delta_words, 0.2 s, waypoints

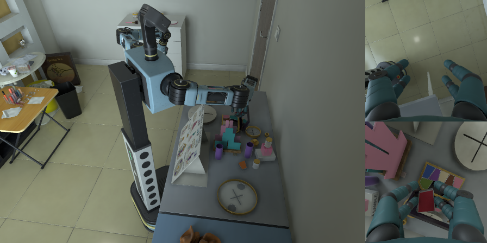R 302 994 1190, -26 96 -7, -27 0 96, 28, tips 19 -22 131, 19 22 131, -19 23 131, -19 -23 131. L -210 903 1760, -29 94 15, 46 1 89, 67, tips 19 42 131, 19 -42 131, -19 -41 131, -19 42 131. Base. Camera 1926, -2 66 75, 100 3 0

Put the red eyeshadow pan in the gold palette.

R left 7 down 29 away 30 cw 11 open 1t500500500i500500501m500492497r500508498 L right 0 tipaway 0 close 1t500500500i500500500m500500500r500500500 B500500500
